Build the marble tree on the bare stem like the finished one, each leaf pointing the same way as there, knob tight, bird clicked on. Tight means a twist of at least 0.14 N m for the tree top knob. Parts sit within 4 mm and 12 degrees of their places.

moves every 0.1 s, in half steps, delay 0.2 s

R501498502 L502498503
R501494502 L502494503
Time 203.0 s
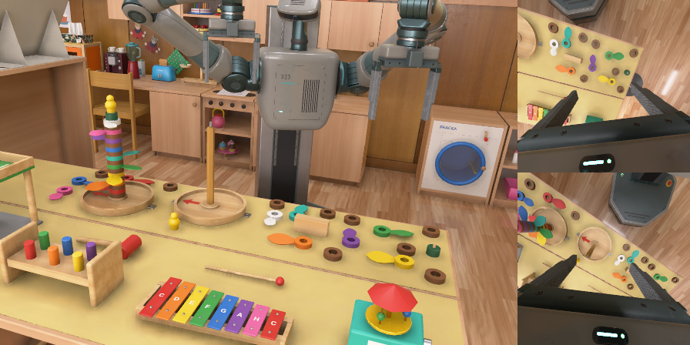C522 R483560578500600500599500511128e410509619 L590567518500600500599500511128e625515595

R501482502e502486496 L501482502e495490496
R502466503e502468496 L501466502e495472496
R502448503e502450496 L499448503e495456496
R502434503e505442497 L501434504e493446497
R502428503e505440497 L502430503e491444497
R501434502e505442497 L502434503e492446496
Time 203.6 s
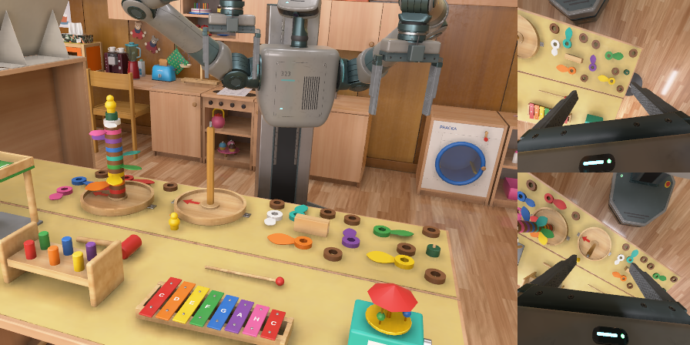C522 R483556578500600500599500511128e410505619 L590563518500600500599500511128e625511595

R501440502e502444496 L502442503e495448496
R501444502e502444496 L501444502e497450495
R501442502e502442496 L501442502e497448495
R502440503e502442496 L502440503e495446496
R502442503e502444496 L502442503e495448496
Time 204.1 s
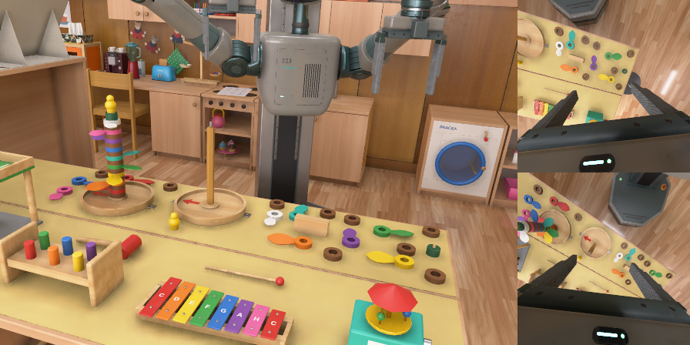C522 R483543578500600500599500511128e411493619 L590550518500600500599500511128e624499595

R502450503e501448494 L502452503e499452496
R501466502e501462494 L502468503e501464494
hold
hold
L501496502
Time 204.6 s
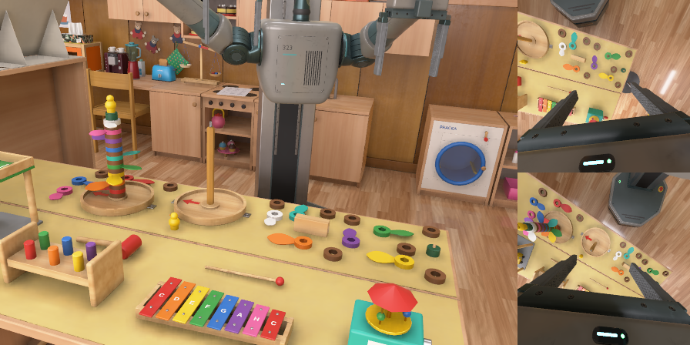C522 R483532578500600500599500511128e410482619 L590540518500600500599500511128e625488595

hold
hold
hold
B500499499
B498496491
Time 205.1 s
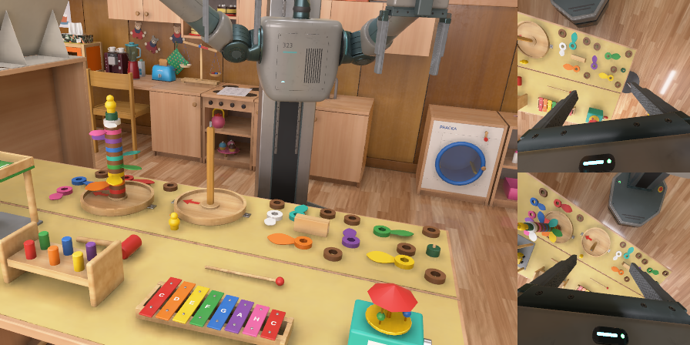C522 R482532578500600500599500511128e410481619 L590539518500600500599500511128e625487595

B496491478
B493484464
B491478452
R493500505 B488473441
B487470433
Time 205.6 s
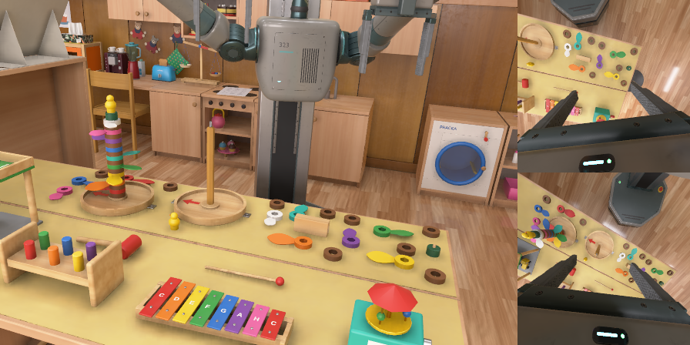C522 R473532583500600500600500505128e402481628 L577539516499600500600501504128e615487591

B486469428
B485469427
B485469429
B486471434
B488474441
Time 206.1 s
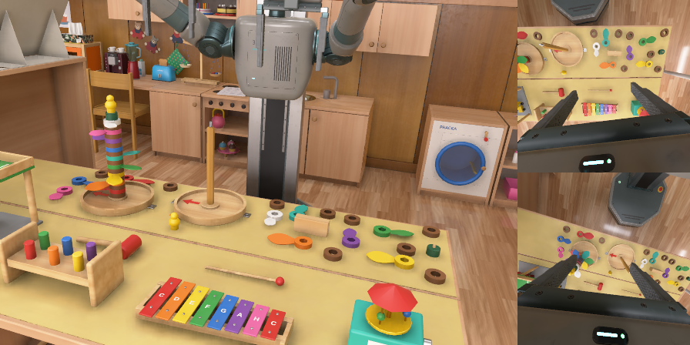C522 R429532610500600500598500480128e373481671 L513539519500600500598500479128e570487582

B491479451
B494485464
B496491479
hold
hold
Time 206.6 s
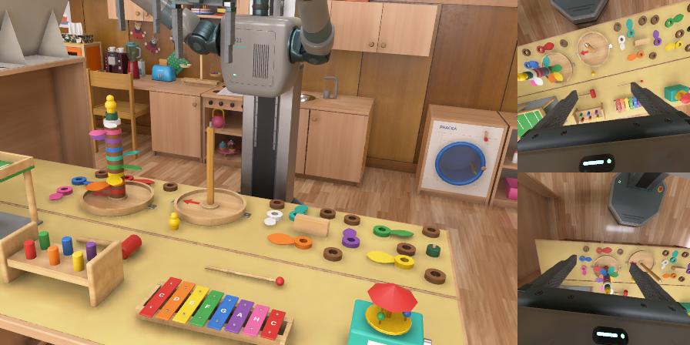C522 R401532639501600500592499460128e359481710 L465539534501600500592499460128e533487583

hold
hold
hold
hold
hold
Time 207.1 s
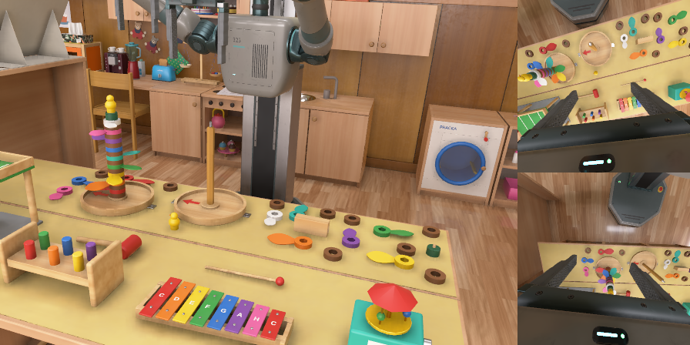C522 R400532641500600500591500459128e358481713 L463539534500600500591500459128e531487584

hold
hold
hold
hold
L515510507502498499500
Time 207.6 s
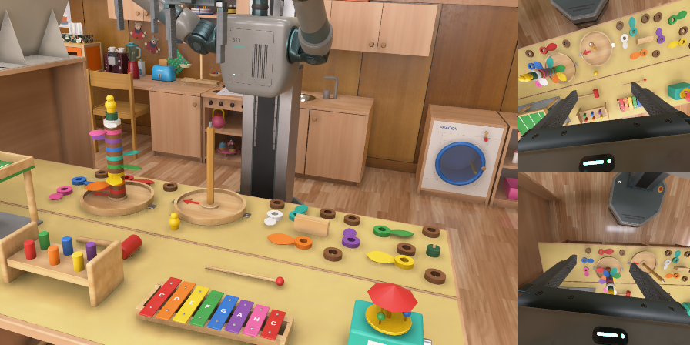C522 R400532641500600500591500459128e358481713 L463539535500600500591500459128e531487584

L530524511504496499500
L557552519509492496500
L580576525514488495500
L602598534518486495500e601530466
L615612539520484494500e612538468
L623620544523482494500e616546471
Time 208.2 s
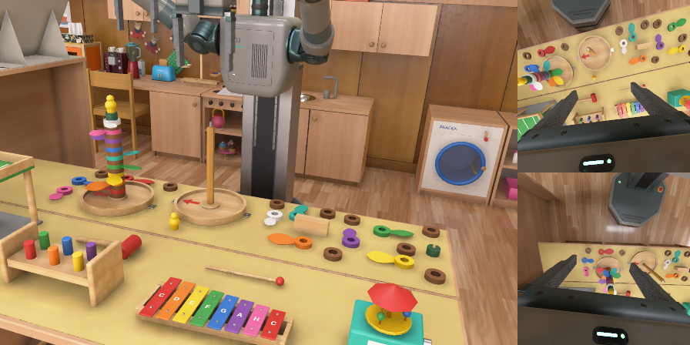C522 R400532641500600500591500459128e358481713 L471548538502600505593500463128e544490579

L626622544524480493460e611554474
L626624544524480493460e606560477
L625622543524482493460e602564482
L625624543524482496471e602568485
L625622543524482496500
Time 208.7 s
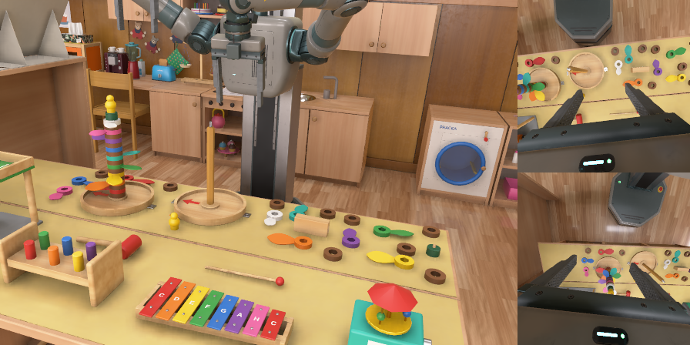C522 R400532641500600500591500459128e358481713 L493570545505598519597500474088e563497575

L623624544524482496500
L622622542524482496500e598596498
L622624542522482497500
L621622540523482498500
L621622540523482498500
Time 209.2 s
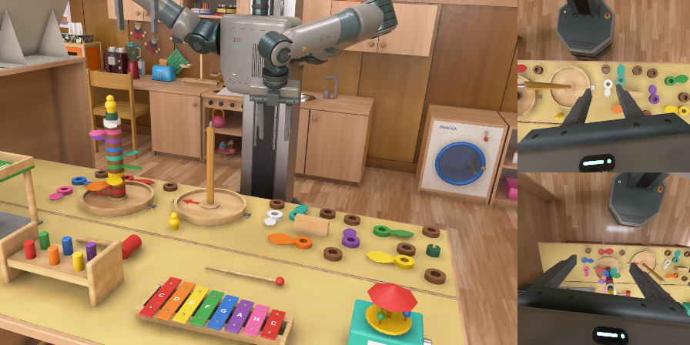C522 R400532641500600500591500459128e358481713 L518595553505593535599500487059e585511574

L619622539523482498500
L619624539522482500500e578598524
L616624537522484500500e566592525
L609620534519484499500
L597612530517486500500
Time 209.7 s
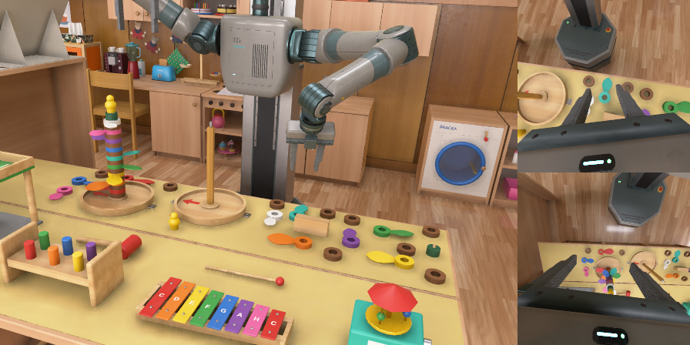C522 R400532641500600500591500459128e358481713 L542621561500586551600501500059e603530577

L576600525513488501500
L557586519510492500500
L536566514
L522548507
L509528503500498500500
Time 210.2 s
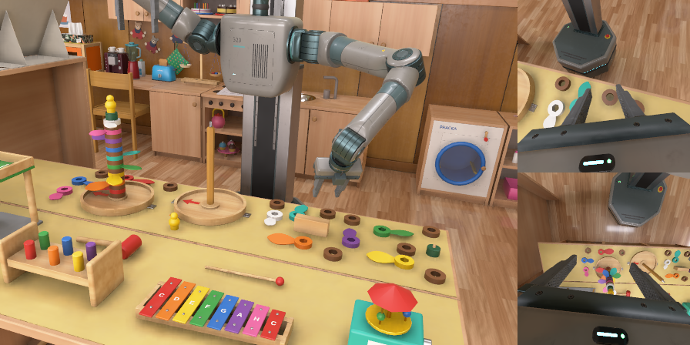C522 R400532641500600500591500459128e358481713 L560643566494579560600501509059e611545581

hold
hold
hold
hold
hold
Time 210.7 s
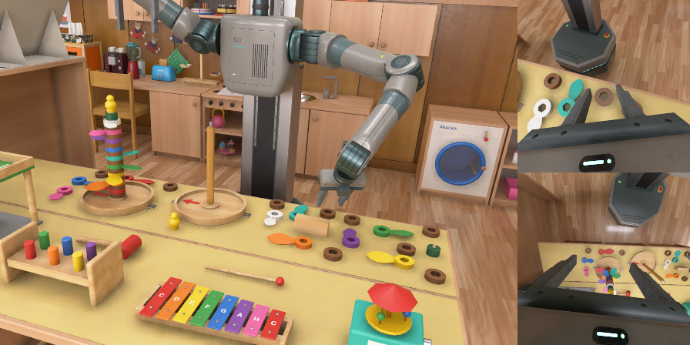C522 R400532641500600500591500459128e358481713 L563650567493579561599500511059e611549581

L499496503
L499494503
hold
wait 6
R498506501502508499500 L497516502e483506490
R498516501502518499500 L497532502
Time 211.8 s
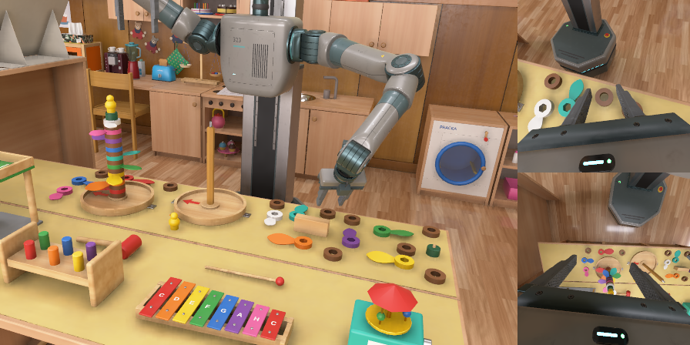C522 R400532641500600500591500459128e358481713 L563649567493579561599500511059e611548581

R498532497505534497500 L497540502
R495548493507548495500 L497538502
R496560491508562494500e495510486 L497528499
R496570491509572492500e494512487 L498518501
R495576489510578490500e490516490 L498510501
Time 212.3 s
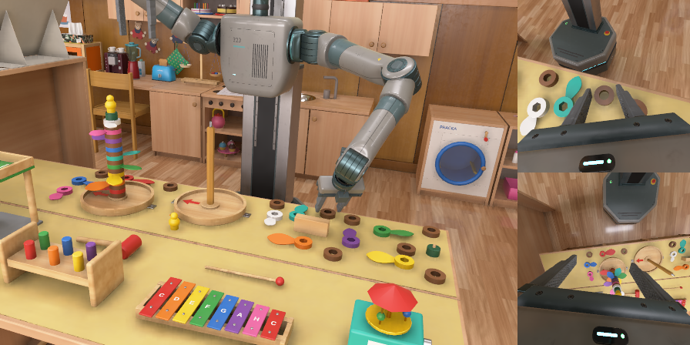C522 R400537640502600503582500442128e358482712 L562656567493579561599500511059e609551580

R495578489509580489500e487522495 L498504501500500500460
R494580487506580488500e482530498 L498500501500500500460
R494578485504580488500e471550501 L501496502500500500460
R494578485503580486500 L501494502499500498490
R494580485501582484500e464568508 L501492502499500498490
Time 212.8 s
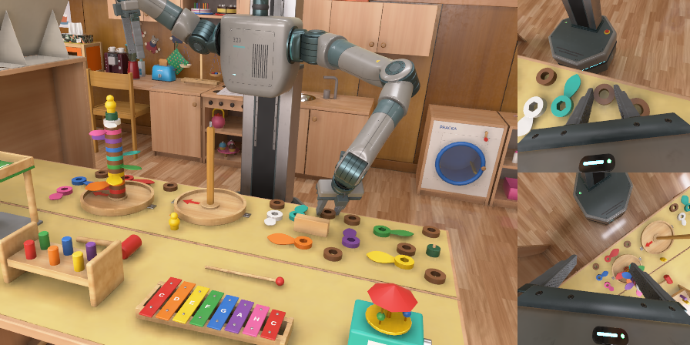C522 R399553637512599506540500408128e356485711 L562658567493579561599500511048e608553580

R493580483500582486500e465570512 L497482502500500500490
R493580483498582487460 L494468502
R495580482497580485460e470568523 L480438502
R494578480495580486460e471570525 L463410503
R492580481494580487471e475564530 L442384504
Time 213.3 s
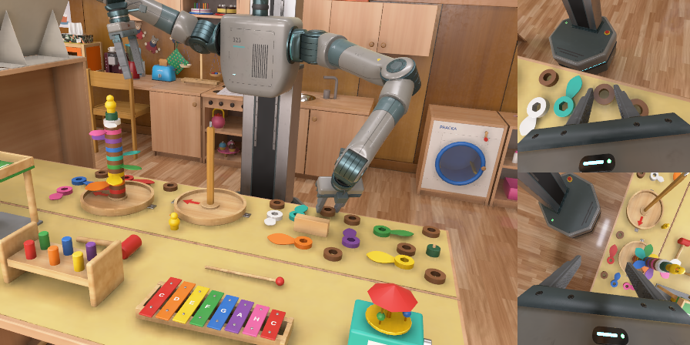C522 R398570633522597496483500401092e349498713 L562655567493579561599500511048e608551580

R489580481492580489500e476566532 L423368505
R490580482491580487500e481564528 L409362505
R490576482489578488500e484558526 L401362505
R490570482489572491500e484558523 L395366507
R491566484490568492500e485556517 L392368507
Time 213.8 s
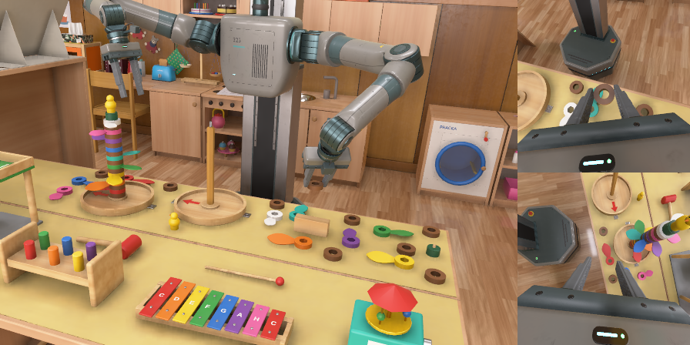C522 R396586629524595479434500425059e344511719 L548631567493579561599500511048e609541579

R491562487488564494500 L388372507
R491558487489560495500 L385374507e426442474
R491556487489558495500 L381378507e420442475
R492554489491556497500 L378380507e411440477
R492554489489554498500 L374388507
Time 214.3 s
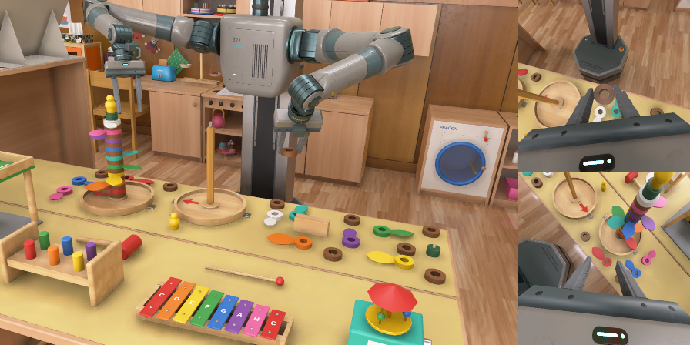C522 R393601625513591462406500467059e341522722 L523603568494579561599500511048e595526574

R493552490489554498500 L369394508
R492554489490556500500 L362406508
R490554490490558500500 L358418509e373460486
R490558490488558501500 L360438509
R490560490487560502500e503542427 L368456509
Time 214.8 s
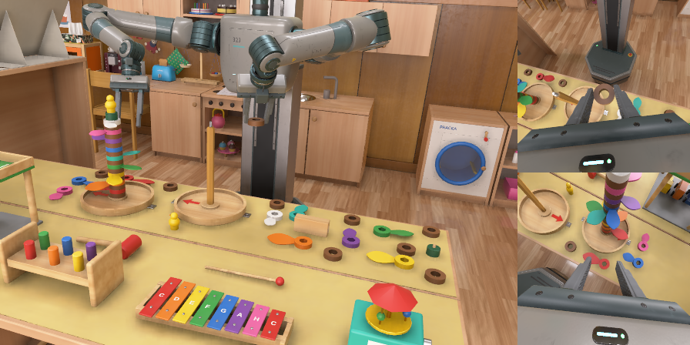C522 R392611623499589454400500501059e340527718 L499584569494579561599500511048e579518571

R490564490488564504500e510548405 L382480509
R491566487488568504500e515554392 L399500505
R491574487487574506500 L422520503
R489580488486576507500 L446530503
R492584489487574509500e543592373 L468532503
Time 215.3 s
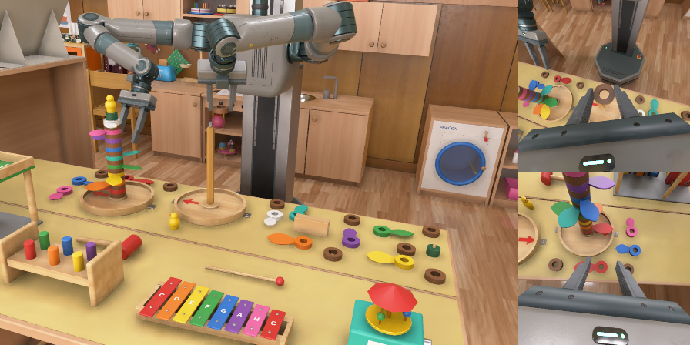C522 R389625621477585453410500543059e341535703 L474578570494578562599500510048e555514569

R492582491490568510500e548586384 L487528502
R495578493491558508500
R497570495493548507500
R499558498496534505500 L501502502
R499544498498520504500
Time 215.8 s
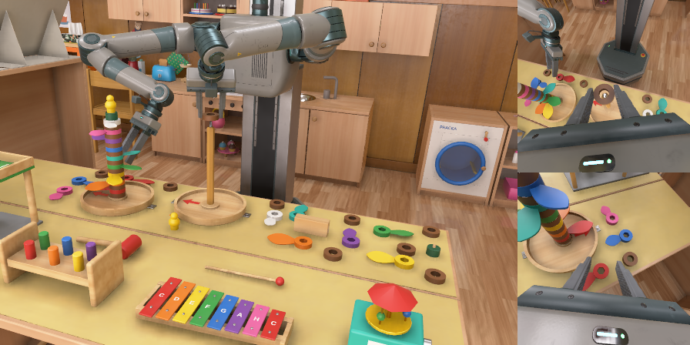C522 R387642618452580464440500580059e349552679 L469583570493579562599500511048e548518569

R498528501
R501514502500504500500
R501504502
hold
hold
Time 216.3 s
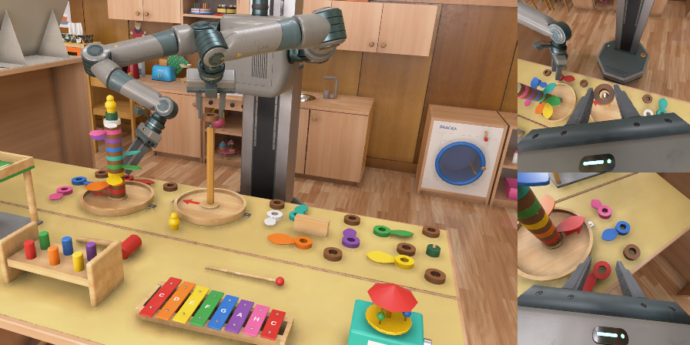C522 R387649618446579469450500587059e353561673 L468584570493579561599500511048e548518568

hold
hold
R501496502 L504498502
R501494502
hold
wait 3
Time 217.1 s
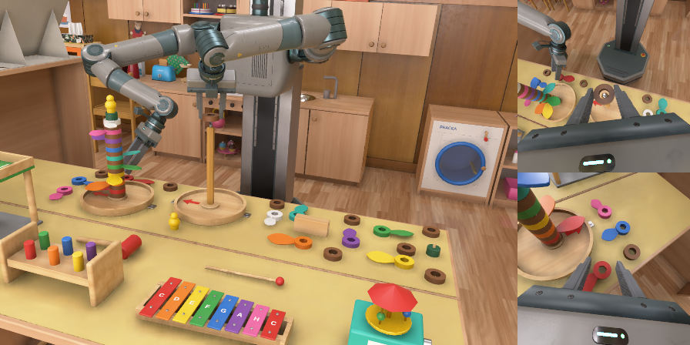C522 R387649618447579469450500587059e353561673 L469584570493579561599500511048e548518568

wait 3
R501516502 L501506504
R501534502e509518492 L500514507
R503544501 L500522507
R503542501 L501524504
R501532502 L501524504
R501520502 L502524503
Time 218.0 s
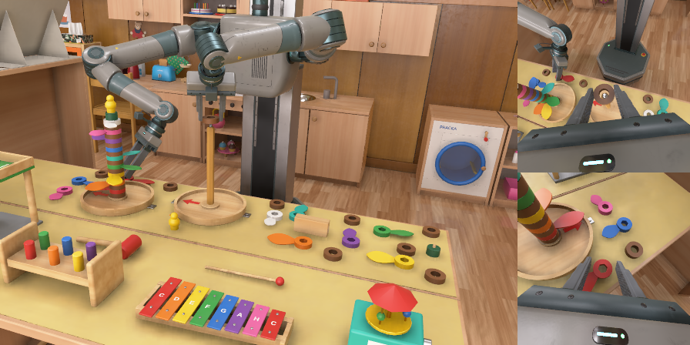C522 R387654618447579470450500587059e354563672 L469586571493579562599500511048e548519568

R501510502 L501530502
R501504502500500500460 L501538502
R501500502500500500460 L501558502e487532495
R500496500500500500460 L501580502e484542494
R501496502500500500490 L501604502e481556494
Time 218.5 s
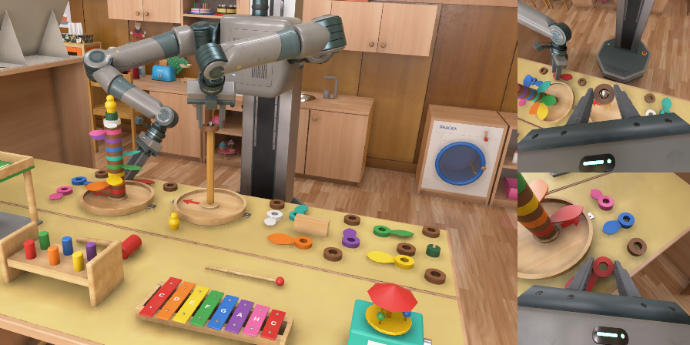C522 R387658618447579470450500587049e355566672 L468593571493579562599500511048e548523568

R500492500500500500490 L501622502497500499500e481572494
R500480500500498500490 L503632501e479580495
R497462499498492501500 L503634501e476584497
R489428498498480501500 L503636501498500501500e474584501
R482394495500464500500 L501634502e472584505
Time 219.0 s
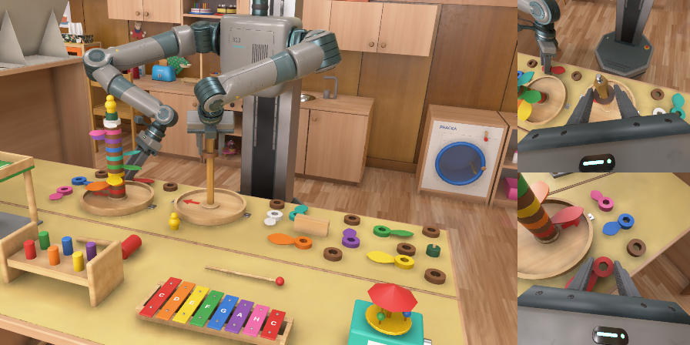C522 R387656618447579469450500586048e355565672 L468615571494579561599500510048e546533566

R479362490500446500500 L501628502
R479344488500432500500e440368624 L501620502
R488342486500424500500e448372643 L502602503
R497350485500422500500e460388649 L501584502
R510364483500422500500e473420643 L501562502
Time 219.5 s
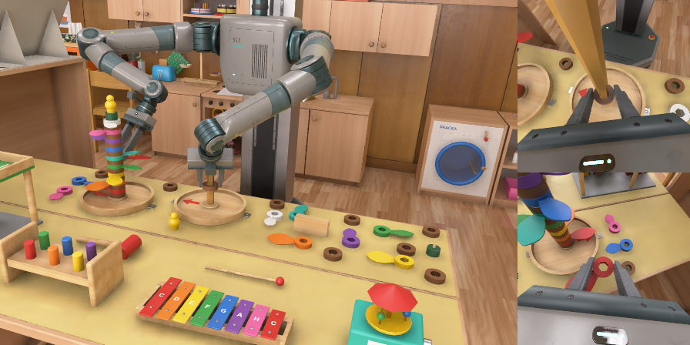C522 R383633616459579454425500566048e346548686 L468641571494579562599500510048e541550567

R521376481498422501500e484450628 L503542501
R537388479498424501500e492458598 L501524502
R550398477497424499500 L500510500500500500510
R569406474497424499500
R590414472499422498500 L503498501
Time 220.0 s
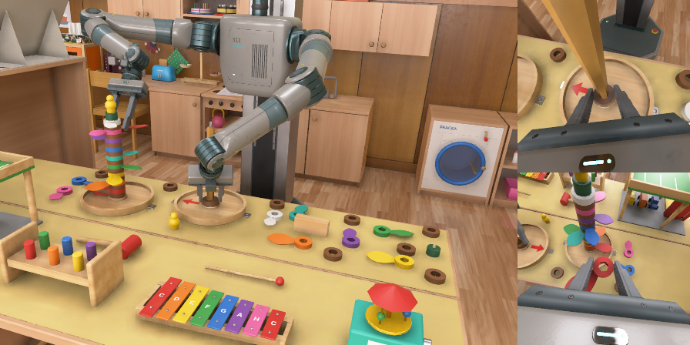C522 R386607613488579440402499519048e340531713 L468652571494579561599500510048e538559569

R615424469500420500500e511442463 L503494501
R636432464500418500500e517436430 L504492499
R657444459498416501500e524436398 L505484489
R670452457500416500500e531442376 L508472477500498500500
R678462454499418498500e542458354 L521454456500492500500
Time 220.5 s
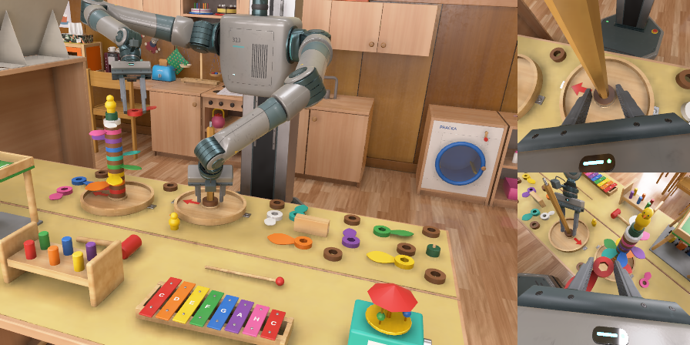C522 R406592606522579443407500464048e342521713 L469652571494579561599500510058e537559569

R681470455499420498500e550476344 L539440437500482500500
R680476450499420498500e558498335 L567438429500468500500
R676480448499420498500e568518331 L596446428500454500500
R665480444499420498500 L616462439500442500500
R650480439499418498500 L626478447500434500500
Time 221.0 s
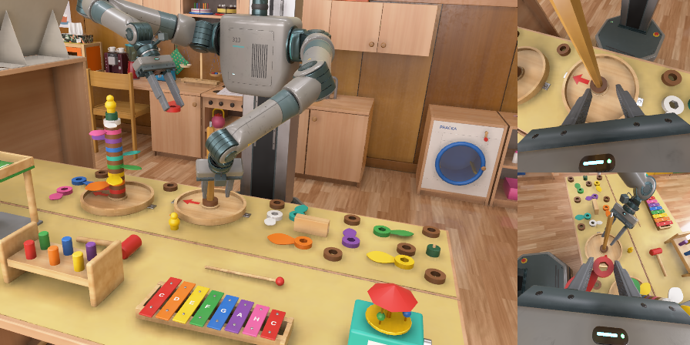C522 R441585596549579464441500420048e350512685 L475643561487579560598500522058e543554567

R625478435499418498500 L631490453501430502500
R600476433499418498500 L633496454501428502500
R571476434499420498500 L634500448500424500500
R546478436499426498500 L637500441500422500500
R523484442499434498500 L635502431500420500500
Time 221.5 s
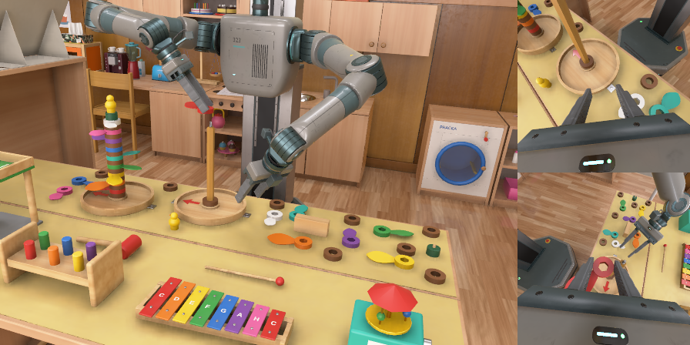C522 R467582583560580496493501400048e368521652 L501640549461579548577500563058e580549569

R509492450499444498500 L632502423500420500500
R497504461499456498500 L628502414500420500500
R491516470499466498500 L624502404500420500500e588498553
R492522481498478501500e549518469 L618502396500420500500e566494542
R493524490498488501500e533512477 L613504390500422500500
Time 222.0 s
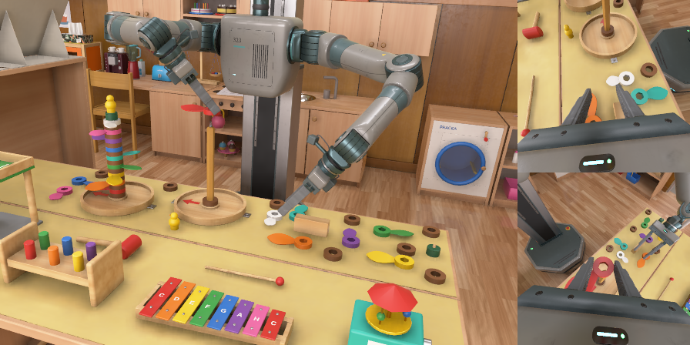C522 R471580572558579522535501406048e389529632 L528641534442579520532500595058e610548581

L603508389500426500500e533508526
L592514397497432499500e524520520
R498502501 L573524413497444499500
L556530430497456499500
L536534453499472498500
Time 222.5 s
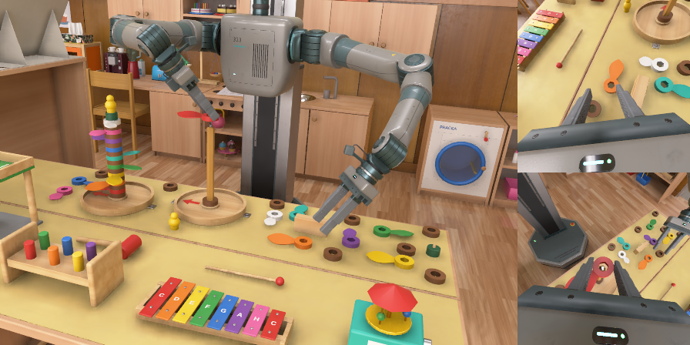C522 R471584570556579526542500409048e394531629 L549643512439579488480499598058e621548588

L520530476499484498500
L508520490
hold
hold
hold
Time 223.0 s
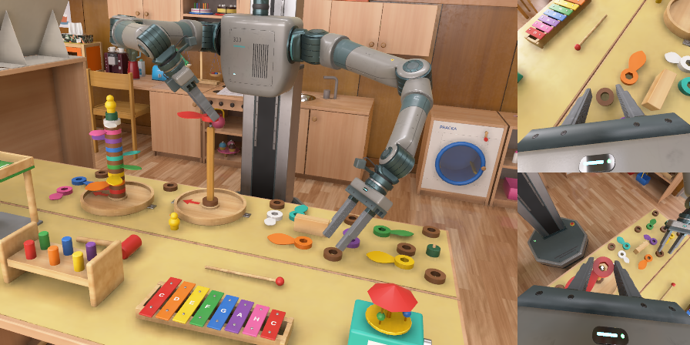C522 R471584569556579526542500409048e394531629 L555649504442579478465500593058e621552588

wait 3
R498498504 L497494502
hold
hold
R498498504
hold
hold
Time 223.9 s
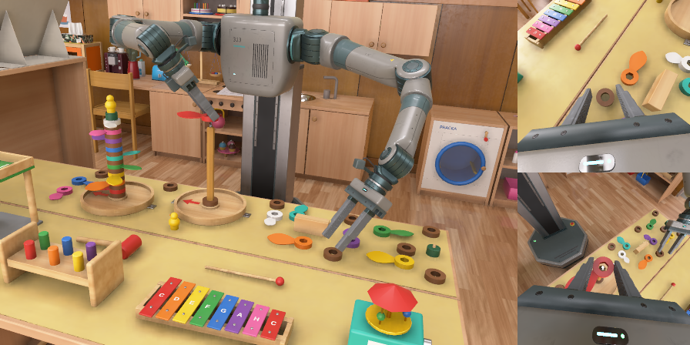C522 R470584570556579526542500409048e394531629 L555649504443579478464500593058e621552588

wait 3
R501506504500498500500 L499514503
R503516505 L499532503
R503524505 L499542503
R501526502 L499540503
R499524503 L499528503
R499526503 L498518501e490524500
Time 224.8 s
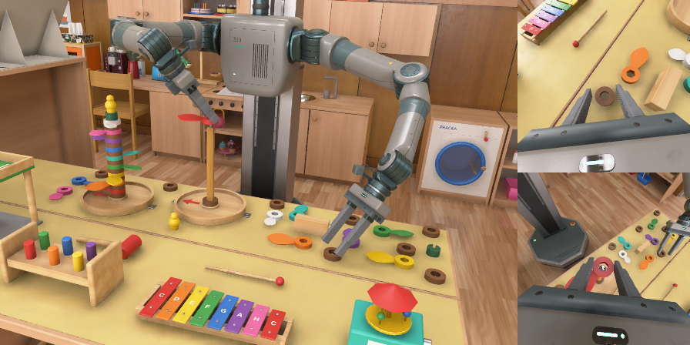C522 R471587570555579526542500409048e394532629 L555654504442579478465500594058e619555588

R499536503 Le493518500
R499550503 L499504503500498500460
R499576503 L499498503500500500460
R499602503 L499494503500500500460
R499626503 L498492501500500500490
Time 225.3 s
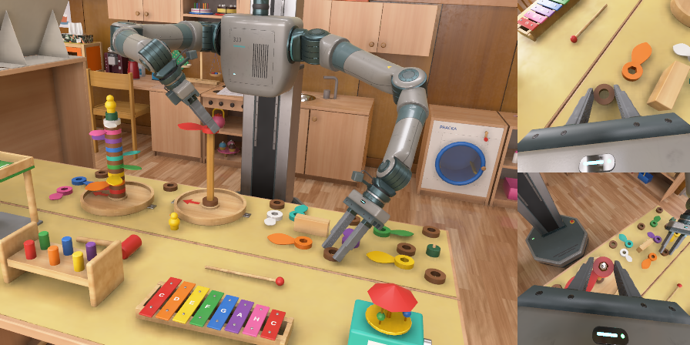C522 R471594570555579526543500410048e394536628 L555658504443579478464500593048e618559588

R499636503 L498490501500500500490
R499642503e523584494 L497480502500500500490
R499642503e527582496 L493464507500502500500
R499638503e533580494 L478432518500506500500
R498630501e535578498 L461402532500510500500
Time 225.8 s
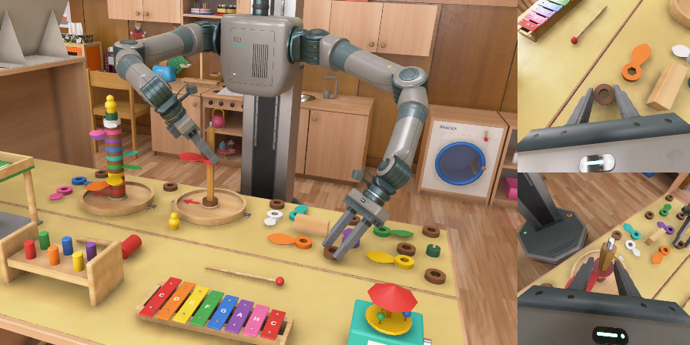C522 R471623570556579527543500410048e397554628 L555655504442579478464500593048e619557588

R497614502e535570498 L440376547500516500500
R499594503 L423364561500520500500
R499570503 L413362570500524500500
R499548503 L404362576500526500500
R499526503 L401366578503528501500
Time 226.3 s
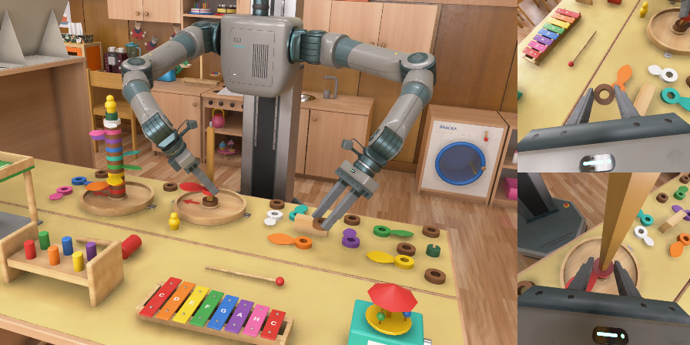C522 R471644570556579527543500410048e402566628 L545635512441579483472501596048e624547590

R499512503500500500511 L397368579503528501500e486446490
R498502501 L393372581500528500500e477444484
R498498501 L391374585500528500500
R499494503 L390378586500530500500
R497490502 L386382589501530502500
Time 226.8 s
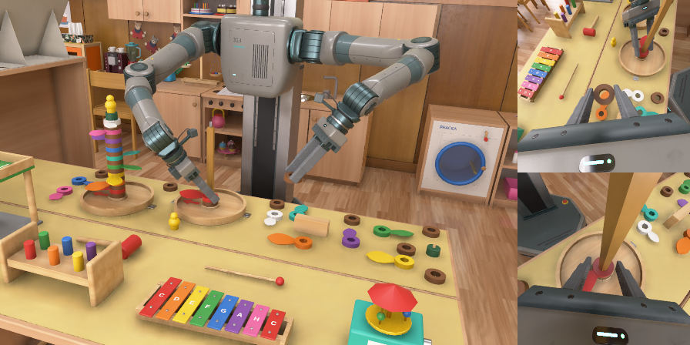C522 R471650570556579526543500409059e404570628 L524609527439579494491500600048e624536590

R490482500 L381390592501532502500
R478472493498498501500 L378398594500532500500e432448462
R460450489498496501500 L373410598500532500500e423448459
R444426486498490501500 L373422601500532500500e412450457
R429398493498480504500 L374440600501532502500e407460457
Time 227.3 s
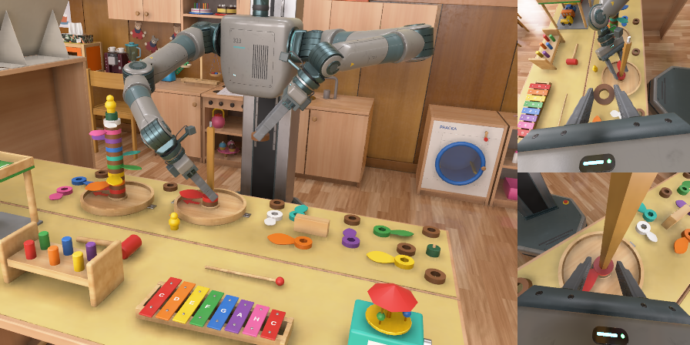C522 R469647569555579527543500410059e403569628 L501587544439579507512500599048e616525585

R422380508496466505500 L381458595501532502500
R423378544496454508500 L391478585500528500500
R427394580494446509500 L406496575500526500500
R438434618495450506500 L425514560500520500500
R453476642498458504500e403466560 L446528545501514502500
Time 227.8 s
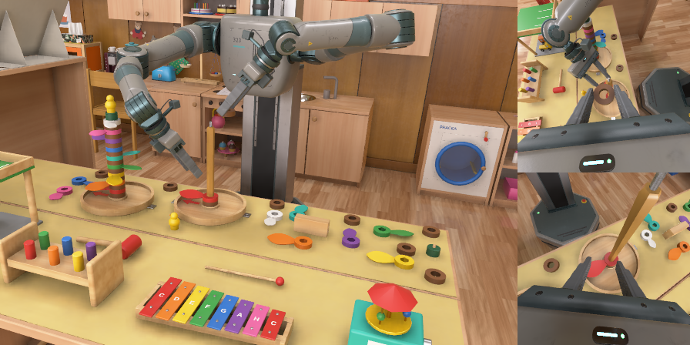C522 R455626571547581534560500420059e399556627 L477577563442579520533500594048e598517577

R467510659501468502500 L466532528
R482526666504472499500 L481528515
R493534668505472497500 L493520507500502500500
R500534668507470495500e442520553
R504528656508468494500
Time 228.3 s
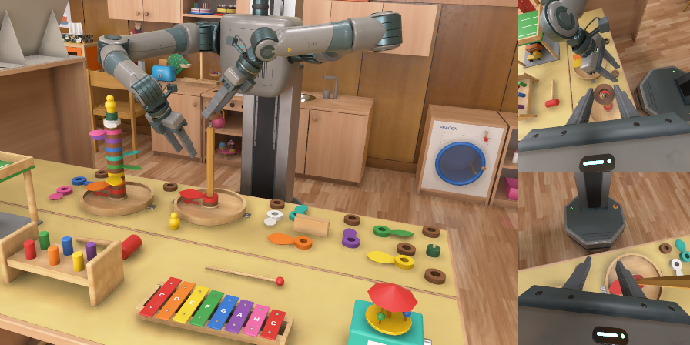C522 R447623599534583544579500438059e380548638 L468583570443579525540500592048e588518573

R506522642509470496500
R507516619509472496500
R508512599508476497500
R507510573505482497500
R504506551503488498500
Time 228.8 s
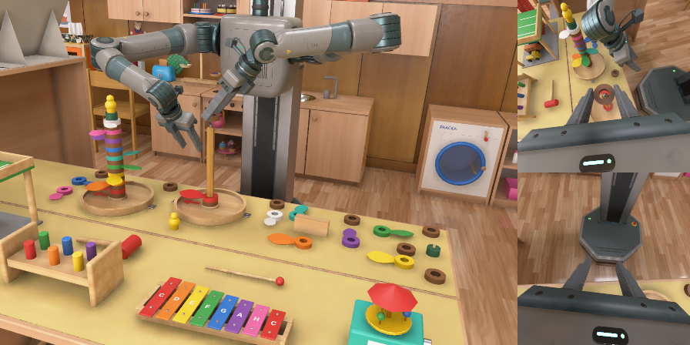C522 R447628627526580554590500456059e370552647 L468584570444579525541500591048e588519573

R503502529
R501500516502496499500
hold
hold
hold
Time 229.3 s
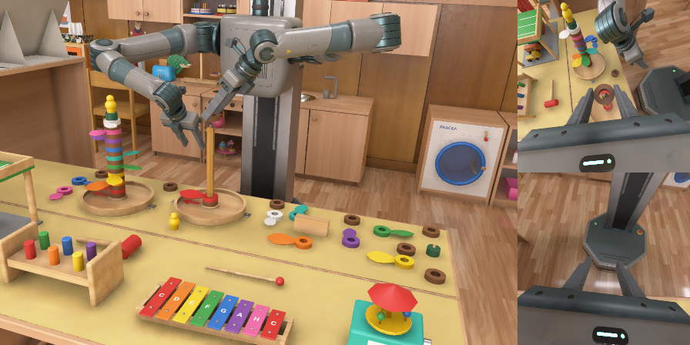C522 R448629636523579557593500462059e369554649 L468584570444579525541500591048e588519573

hold
hold
hold
R503498501 L501498502
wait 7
L497506502
L493516505
R498500501 L492522503e487506495
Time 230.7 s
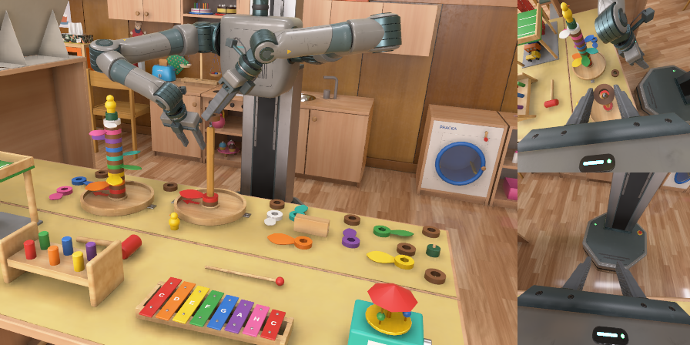C522 R448629636523579557593500463059e369554649 L468584570444579525541500591048e588519573

L495524503
L498524501
L499526503
R501498502 L499534503
L499544503
